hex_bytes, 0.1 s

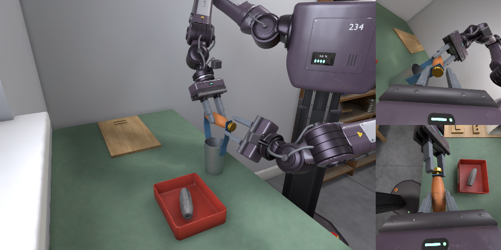R 90 294 712, 29 83 -47, -84 -1 -55, 33. L 130 296 653, -55 -1 84, 50 -80 32, 39. Base. Camera 1268, 0 41 91, 100 1 0

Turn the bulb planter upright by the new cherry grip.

800800800800800800FFF8018067FD802806575A45800800800
